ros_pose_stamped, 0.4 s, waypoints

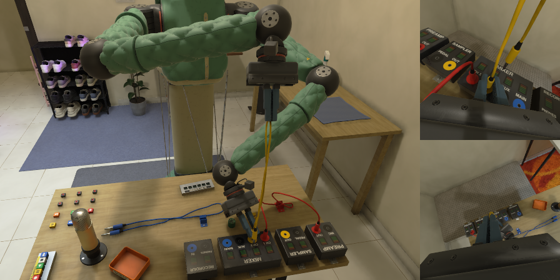R 943 79 500, 53 -9 -85, -17 -99 0, 3. L 937 78 77, 77 29 -56, 35 -94 0, 13. Base. Camera 1482 -157 817, -82 14 -56, 17 99 1
right_pose: {position: {x: 0.9427, y: 0.0795, z: 0.4999}, orientation: {x: 0.957, y: -0.082, z: 0.276, w: 0.022}}
right_gripper: {position: 0.0031}
left_pose: {position: {x: 0.9374, y: 0.0784, z: 0.0771}, orientation: {x: -0.870, y: -0.155, z: -0.460, w: 0.083}}
left_gripper: {position: 0.0130}
base: {forward: 0.0000, left: 0.0000, turn_left: 0.000}

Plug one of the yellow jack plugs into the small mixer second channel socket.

right_pose: {position: {x: 0.9426, y: 0.0792, z: 0.4847}, orientation: {x: 0.957, y: -0.082, z: 0.277, w: 0.022}}
right_gripper: {position: 0.0000}
left_pose: {position: {x: 0.9369, y: 0.0782, z: 0.0503}, orientation: {x: -0.871, y: -0.155, z: -0.459, w: 0.082}}
left_gripper: {position: 0.0001}
base: {forward: 0.0001, left: 0.0000, turn_left: 0.000}
